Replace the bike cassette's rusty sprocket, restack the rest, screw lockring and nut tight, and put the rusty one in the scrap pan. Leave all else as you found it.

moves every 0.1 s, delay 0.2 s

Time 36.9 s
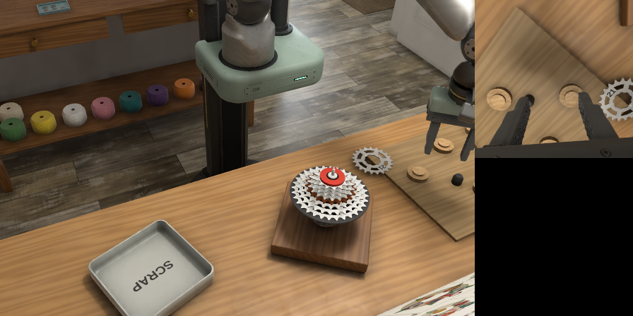C541 R597650422500600500407500537053e548564493

R453484480500537500500
R453484481500537500500
R454484481500537500500
R454484480500537500500
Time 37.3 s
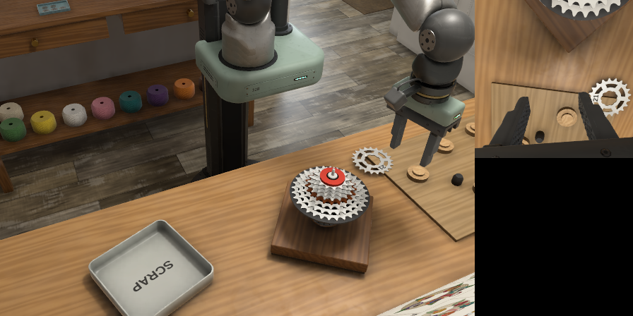C541 R576643413500600500442500581053e541560493

R454485480500536500500
R455487482500536501500
R459491483500537501500
R471500488500537500500
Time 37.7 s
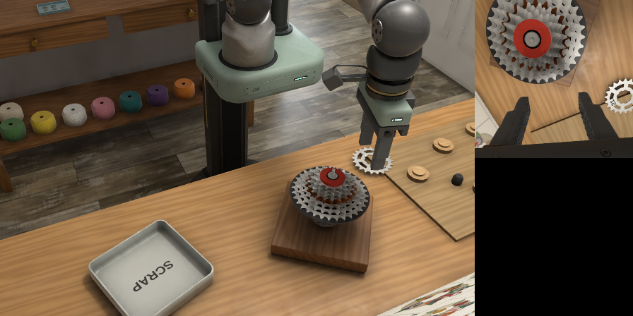C541 R555636404500600500495500600053e536560491

R484507493500534500500
R494506498500521500500
R498502499500507500500
hold
